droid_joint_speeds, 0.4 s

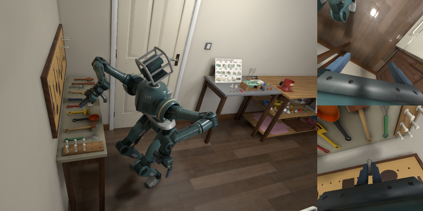R joints 125 28 -105 106 77 -90 98, 522 -129 205, 64 -26 -72, 38 92 0, 11. L joints 19 114 -27 114 109 -76 12, 317 471 57, 0 0 -100, 0 100 0, 110. Torso joints 239. Base. Camera 907 923 961, -61 -58 -54, -75 64 15

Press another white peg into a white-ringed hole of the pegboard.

[0.37, 0.75, -0.13, 0.60, -0.46, -0.04, -0.21, 1.00, 0.00, 0.00, 0.00, 0.00, 0.00, 0.00, 0.00, 0.00, -0.002, 0.000, 0.000, 0.000]
